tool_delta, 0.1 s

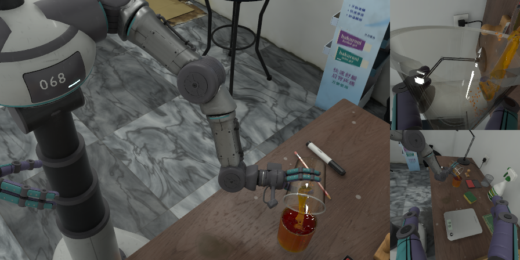R -211 458 357, 82 46 34, 48 -25 -84, 83, tips 0 -50 96, 8 49 97, -8 49 97. L 256 706 544, 99 -2 -17, 6 98 19, 60, tips 0 37 96, 8 -36 98, -8 -34 97. Camera 864, 0 71 71, 100 0 0

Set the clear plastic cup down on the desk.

L507493499502500516485t500481500i500512500m500520498
